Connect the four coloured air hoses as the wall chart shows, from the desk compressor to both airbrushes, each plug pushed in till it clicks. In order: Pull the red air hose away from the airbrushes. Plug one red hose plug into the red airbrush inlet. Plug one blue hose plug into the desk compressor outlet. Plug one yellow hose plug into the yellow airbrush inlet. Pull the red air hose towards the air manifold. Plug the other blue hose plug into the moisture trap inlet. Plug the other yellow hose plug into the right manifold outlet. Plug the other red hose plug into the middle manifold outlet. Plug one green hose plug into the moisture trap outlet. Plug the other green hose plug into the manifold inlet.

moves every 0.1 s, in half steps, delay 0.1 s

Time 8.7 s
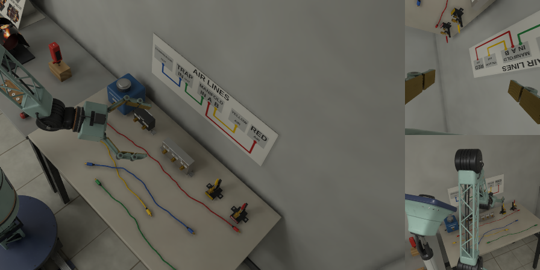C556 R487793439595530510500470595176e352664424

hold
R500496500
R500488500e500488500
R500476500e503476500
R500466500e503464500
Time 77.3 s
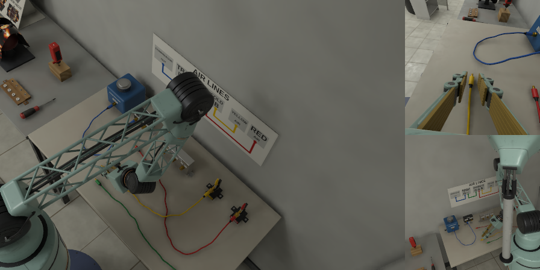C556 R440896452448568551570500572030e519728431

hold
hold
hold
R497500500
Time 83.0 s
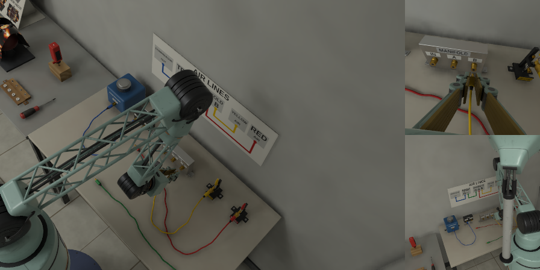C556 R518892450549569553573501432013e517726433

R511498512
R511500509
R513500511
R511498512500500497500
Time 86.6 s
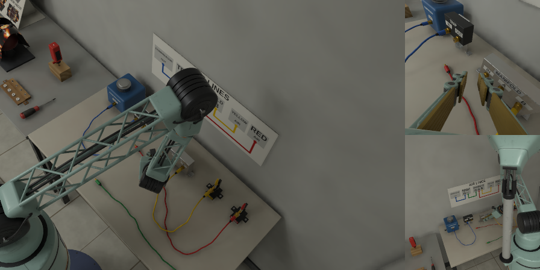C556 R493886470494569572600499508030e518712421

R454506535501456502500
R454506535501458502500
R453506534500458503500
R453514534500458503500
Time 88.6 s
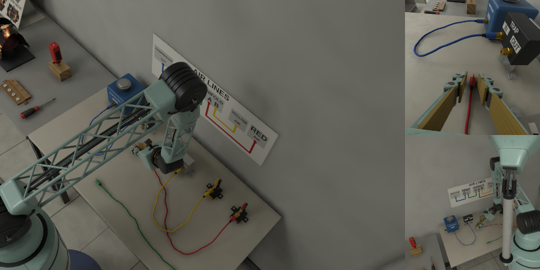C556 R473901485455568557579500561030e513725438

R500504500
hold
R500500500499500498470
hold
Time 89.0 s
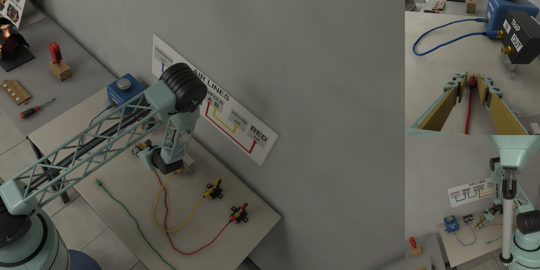C556 R473902485455569557579500561030e513726438

hold
hold
hold
hold
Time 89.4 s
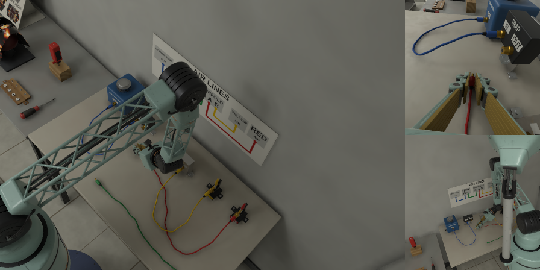C556 R473902485456569557579500561014e512725439

R500496500
R503478498500506500500
R507460493500514500500
R515452487500524500500
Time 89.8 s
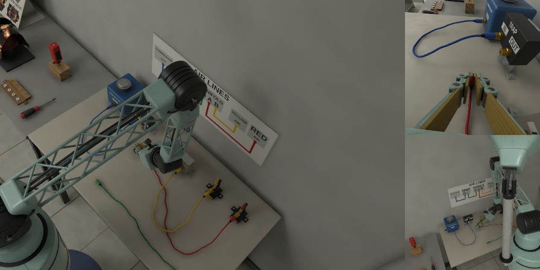C556 R474897485459569559582500557014e512721437

R520460480501532502500
R527476476501536502500
R532490472501538502500
R532498472500540500500
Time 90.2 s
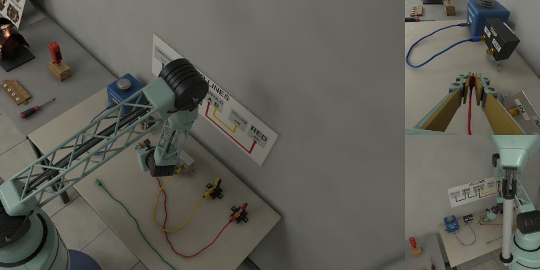C556 R479891480474569568594501535014e514716432

R531498471502540499500
R531498471500540497500
R532500472499540498500
R530500474500540500500
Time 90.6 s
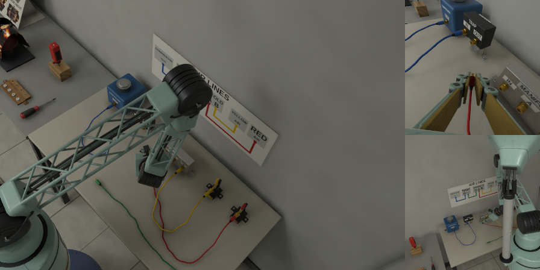C556 R486891474495569572600501507014e516719430

R530498474500542500500
R530498474500542497500
R530498474498542497500
R530500474499542498500
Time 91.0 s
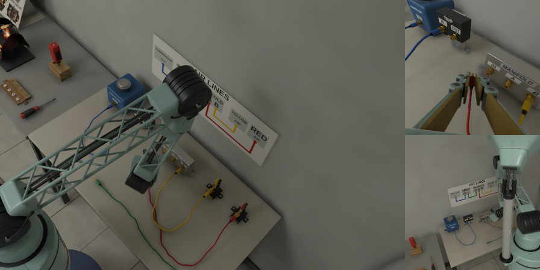C556 R493890468515569571598501478014e515722433

R529500472499542498500
R531498471499542496500
R532498472499542496500
R531500475498542497500
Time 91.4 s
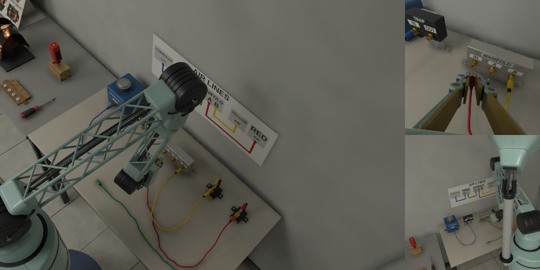C556 R499890461534569564587501451014e512726440

R530504481498538497500
R527508490498532497500
R524512500498524497500
R513510505
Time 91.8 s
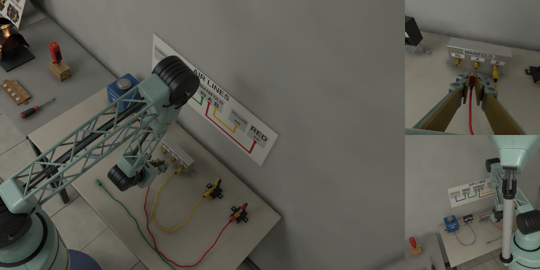C556 R505891458547569555575501434014e506728448

R505504504499506498500
hold
hold
R498500501
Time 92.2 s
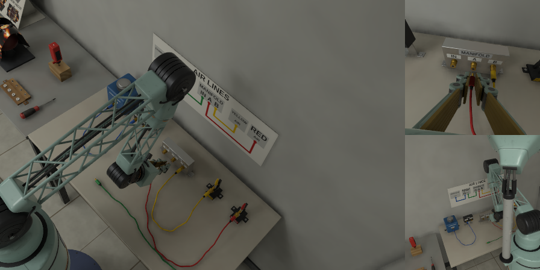C556 R506892458549569553573500432014e503728450

hold
R503500505
R508500511500502500500
R512500513
R512500513
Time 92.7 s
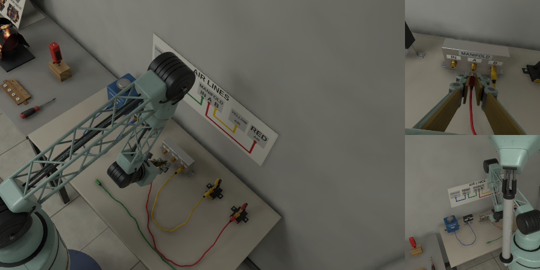C556 R507892460550569553573500431014e503727451

R511500512
R511500512
R511498512502500499500
R513500515
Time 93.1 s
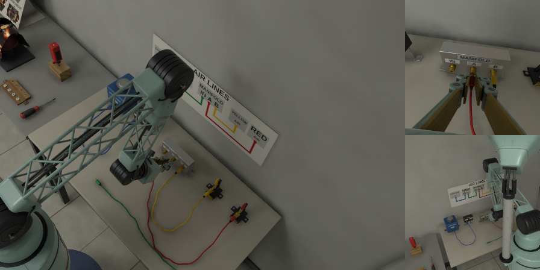C556 R509892462550569552573500431014e502725451

R516500518503500498500
R516498518
R518498519
hold
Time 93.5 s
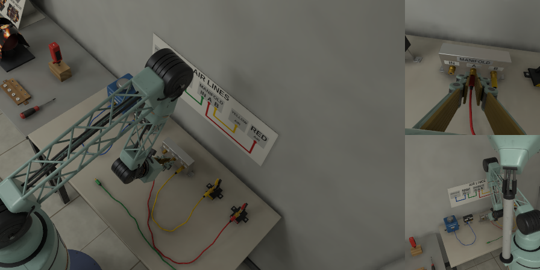C556 R511892464550569552572500431014e501724451

R509500509
R502500503502500496500
R500500500502500499500
R496500498500500500500
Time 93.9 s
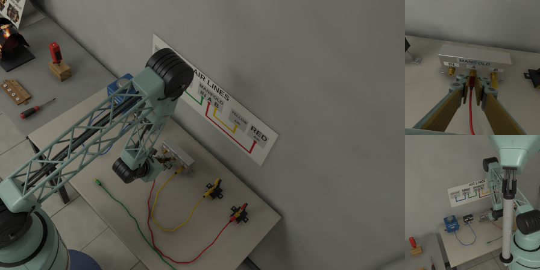C556 R511892464550569552573500431014e502724451

hold
R496500498498500501500
hold
hold
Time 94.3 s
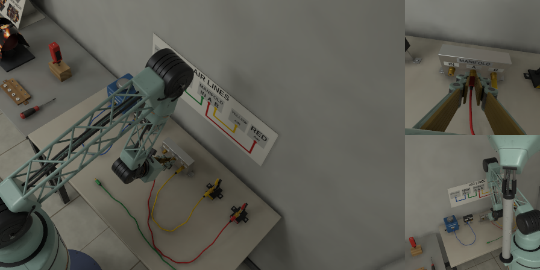C556 R511892464550569552572500431014e501724451

R495500496500500500513
hold
hold
hold
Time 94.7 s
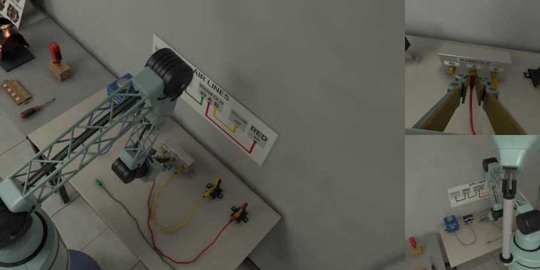C556 R510892463550569552572500431027e501724451

R502496499500498500500
R494480492500494500500
R484462484501488502503
R468458479500476503500
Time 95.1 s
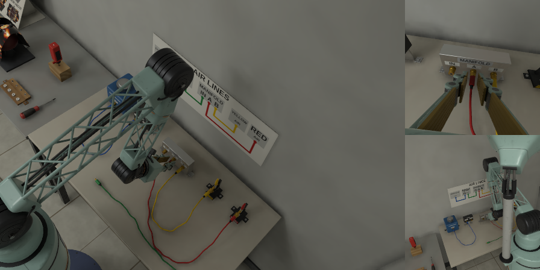C556 R509889462549569553574499433027e503720448

R455466475499468506500
R448484476501462509500
R445498478503458510500
R444504481505458511500
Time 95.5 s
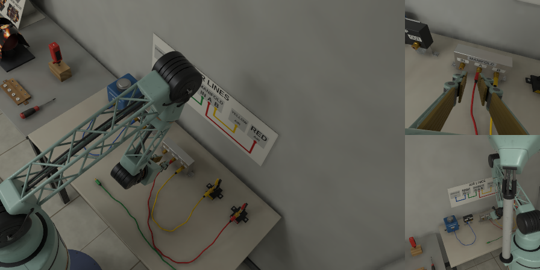C556 R500883457534571561587501451030e512716434

R442504480507456510500
R437506476507456507500
R435508475507456507500
R430506474506456505500
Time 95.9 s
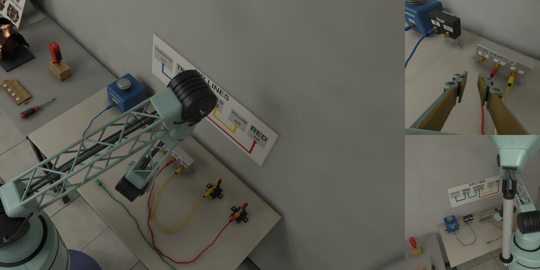C556 R487884453513570570597505477030e523720419

R429504472507456503500
R427506473506456501500
R424508473504456502500
R423506471503456500500
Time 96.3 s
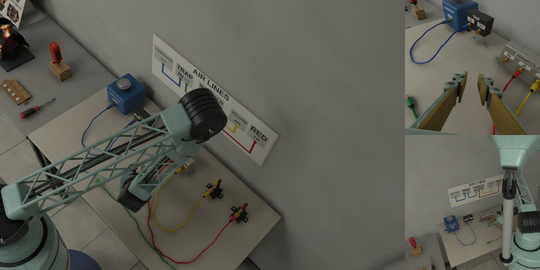C556 R473885448493568573600504506030e530724409

R423506471503456500500
R423506471501456502500
R423506471500456500500
R423506471500456500500
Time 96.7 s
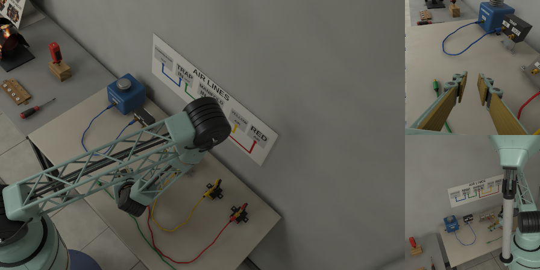C556 R457886442473567569594501535030e532726407

R423510471500456500500
R430522474498458501500
R438536475498462501500
R456544483498470501500
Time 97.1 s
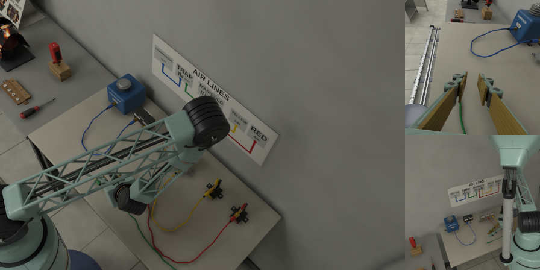C556 R441889436456568559580499561030e531730412

R471540487498478501500
R485526493497488500500
hold
R499500498497498500500
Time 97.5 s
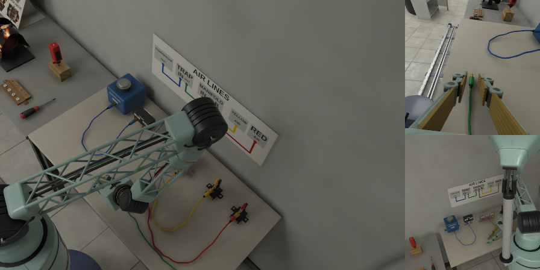C556 R436896434448568553571500570030e531736415

R500500500
hold
R498502501
R493508507
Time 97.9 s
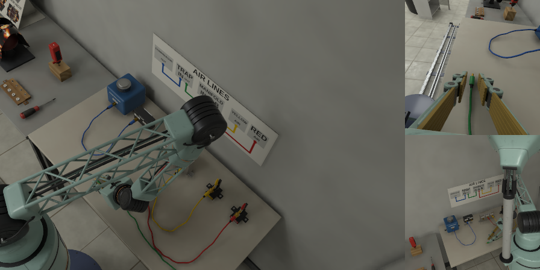C556 R436896434448568552571500571030e530735416

R488516514500498500500
R489520513
R495518506
R497514502
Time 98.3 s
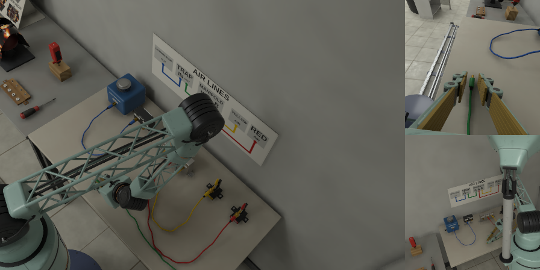C556 R434900436447568551570500572030e529739421

R497512502
R498508501
hold
hold
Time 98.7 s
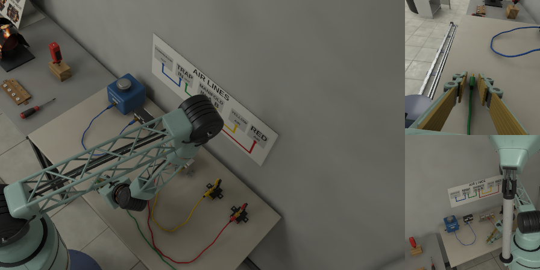C556 R434902436448568551570500571030e529741421

R500500500500500500470
hold
hold
hold
hold
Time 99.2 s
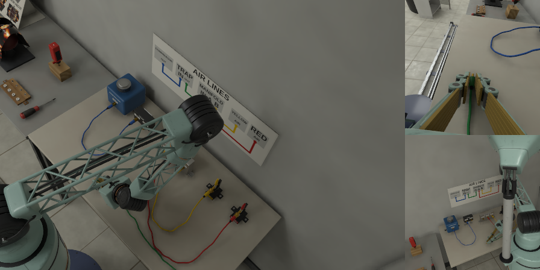C556 R434902436448568551570500571014e529741421

hold
R497490502500502500500
R495470506500506500500
R490444517500510503500
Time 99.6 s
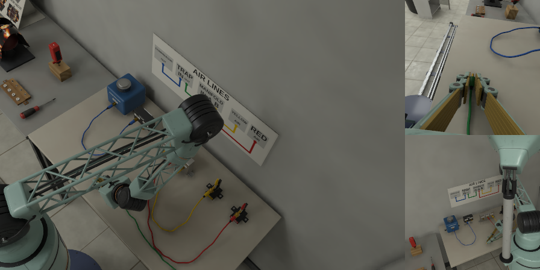C556 R433899437448568552571500570013e528739422

R484424529500510507500
R469426546500510514500
R454446570500512520500
R446464590498514521500
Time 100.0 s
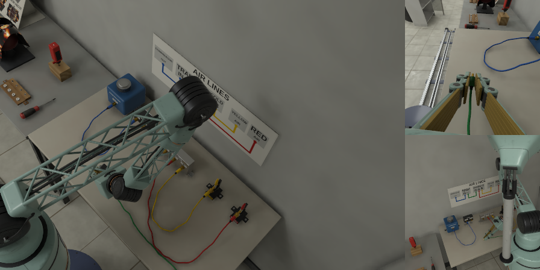C556 R427885446448566554577508564013e517725432

R444474597497514520500
R445476591493514517500
R447478587488512514500
R450478582484510512500
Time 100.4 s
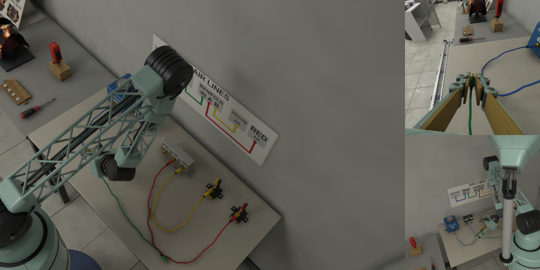C556 R415880466445564554580522556013e495718454

R453480575476506507500
R457482567472508503500
R466486556479516491500
R477488543488526479500
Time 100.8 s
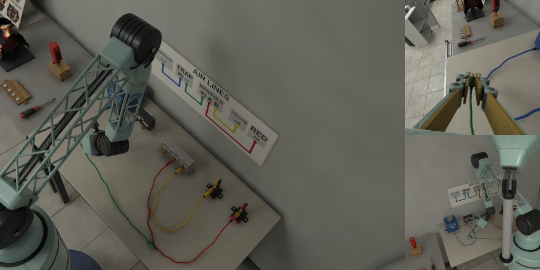C556 R406876480446571545583533545013e468701467

R484490536491532474500
R488492535491532474500
R496492532489532474500
R504494529487532475500
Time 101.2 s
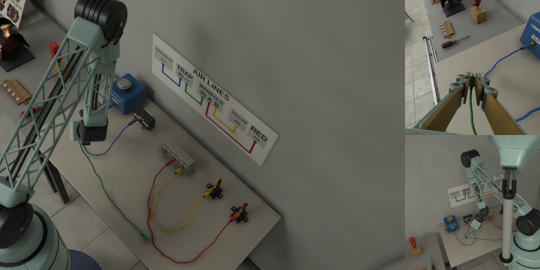C556 R404874487469581549595522524013e442691474

R513494525488534477500
R523496523490536475500
R539496517494538477500
R554498510497538478500
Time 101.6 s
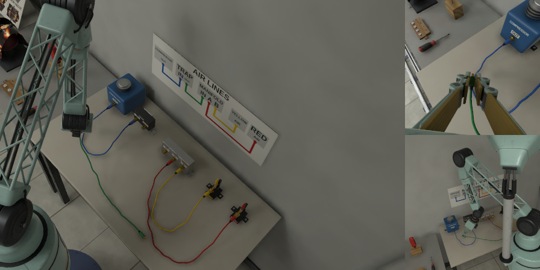C556 R408873492491587548599510499013e422684475

R573502507501538477500
R584504504503538480500
R592504501508538480500
R595504499510538480500
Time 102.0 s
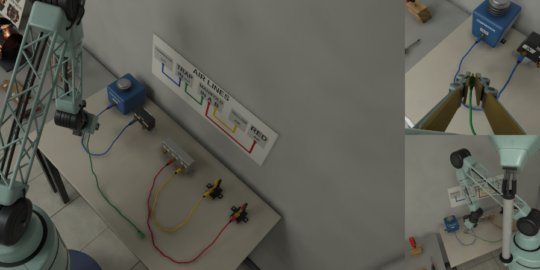C556 R425874493513586549597500474013e419686477

R596504497514538482500
R602504498517536483500
R609506498523534484500
R610506500527530486500
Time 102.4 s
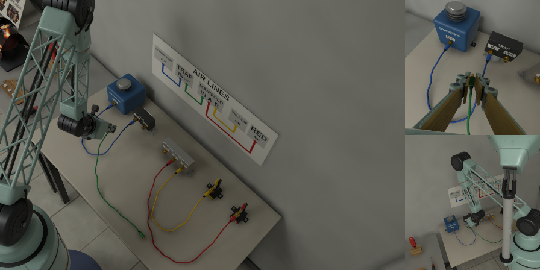C556 R446874493533578553587497451013e427695481

R609510501525528487500
R599518501520526490500
R570528502511524492500
R541532503504520495500
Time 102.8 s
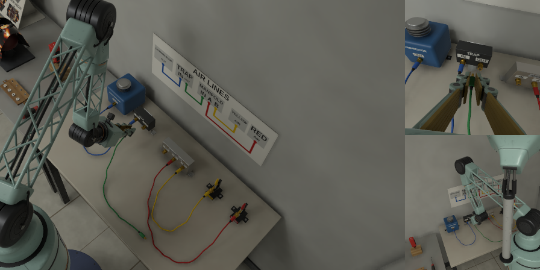C556 R465878494545569556577502436013e440708484

R518522502
hold
R502502499499502498500
hold
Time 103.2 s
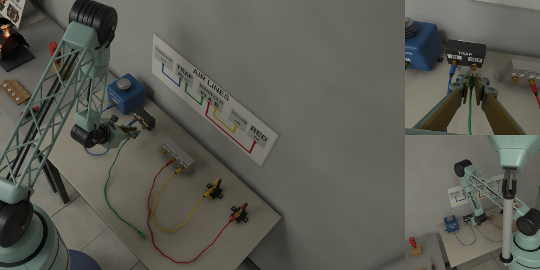C556 R467880494549568554574500432013e438711486

hold
hold
hold
R507500507
R514500512
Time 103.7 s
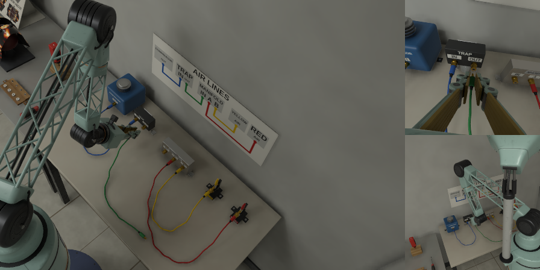C556 R467881494550568554573500432013e438711486

R515500514
R511500512
R510500510
R511500512502500499500
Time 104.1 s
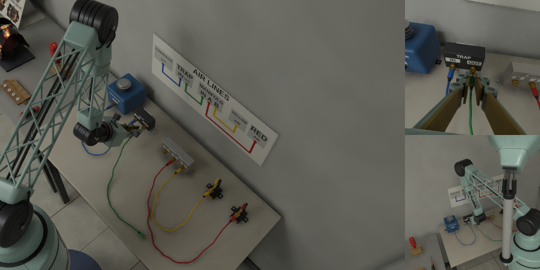C556 R470881497550568553573500432013e440710485

R512498513503500498500
R514498517
R514498517503500498500
R517498520
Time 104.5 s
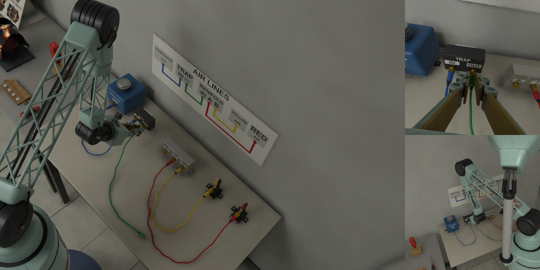C556 R472881499550568553573500432013e441709484

hold
hold
R505500507503500498500
R500500500502500499500
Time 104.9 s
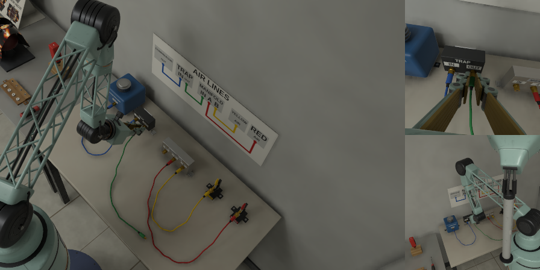C556 R472881500550568553573500432013e441709484

R499500498
R497500495500500500500
hold
hold
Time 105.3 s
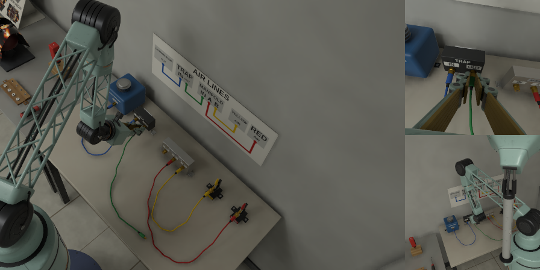C556 R472881499550568554573500432013e441710484

R497500495498500501513
hold
hold
hold
